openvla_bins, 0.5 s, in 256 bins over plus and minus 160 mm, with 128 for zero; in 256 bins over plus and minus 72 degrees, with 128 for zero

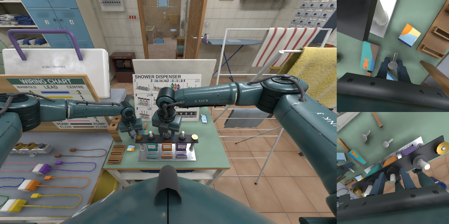R -6 107 515, 0 72 69, 96 20 -21, 42. L -195 139 655, -1 73 69, -98 12 -14, 23. Base. Head 0 44. Camera 568, 0 -72 -69

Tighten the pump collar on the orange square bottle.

128 128 128 128 68 72 97 128 128 128 128 128 128 33 128 128 128 128 128
